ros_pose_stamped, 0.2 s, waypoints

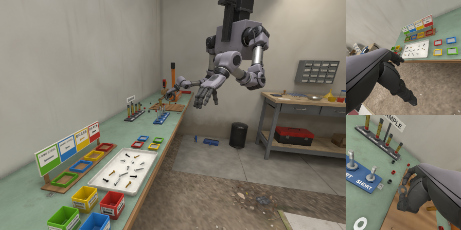R 367 -391 102, 0 0 -100, 77 -63 0, 13, tips 15 27 108, 23 65 109, 5 44 65, -12 42 57, -28 40 52. L 593 425 283, 0 0 -100, -100 0 0, 96, tips 15 12 123, 26 -105 124, 5 -106 125, -16 -106 122, -40 -102 103. Base. Camera 1080 1004 464, -45 -84 -31, -88 47 2
right_pose: {position: {x: 0.3673, y: -0.3906, z: 0.1016}, orientation: {x: -0.904, y: -0.428, z: 0.001, w: 0.001}}
right_gripper: {position: 0.0132}
right_thumb: {thumb_x: 0.0153, thumb_y: 0.0267, thumb_z: 0.1084}
right_index: {index_x: 0.0226, index_y: 0.0655, index_z: 0.1093}
right_middle: {middle_x: 0.0050, middle_y: 0.0444, middle_z: 0.0645}
right_ring: {ring_x: -0.0117, ring_y: 0.0423, ring_z: 0.0574}
right_little: {little_x: -0.0276, little_y: 0.0395, little_z: 0.0524}
left_pose: {position: {x: 0.5925, y: 0.4246, z: 0.2826}, orientation: {x: 0.707, y: -0.707, z: 0.000, w: 0.000}}
left_gripper: {position: 0.0960}
left_thumb: {thumb_x: 0.0150, thumb_y: 0.0120, thumb_z: 0.1231}
left_index: {index_x: 0.0259, index_y: -0.1054, index_z: 0.1244}
left_middle: {middle_x: 0.0050, middle_y: -0.1062, middle_z: 0.1253}
left_ring: {ring_x: -0.0161, ring_y: -0.1063, ring_z: 0.1217}
left_little: {little_x: -0.0397, little_y: -0.1020, little_z: 0.1032}
base: {forward: 0.0000, left: 0.0000, turn_left: 0.000}

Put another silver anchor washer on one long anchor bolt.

right_pose: {position: {x: 0.3674, y: -0.3907, z: 0.1014}, orientation: {x: -0.904, y: -0.428, z: 0.001, w: 0.001}}
right_gripper: {position: 0.0000}
right_thumb: {thumb_x: 0.0159, thumb_y: 0.0302, thumb_z: 0.1072}
right_index: {index_x: 0.0226, index_y: 0.0615, index_z: 0.1079}
right_middle: {middle_x: 0.0050, middle_y: 0.0444, middle_z: 0.0644}
right_ring: {ring_x: -0.0116, ring_y: 0.0423, ring_z: 0.0573}
right_little: {little_x: -0.0272, little_y: 0.0391, little_z: 0.0528}
base: {forward: 0.0036, left: 0.0012, turn_left: 0.000}
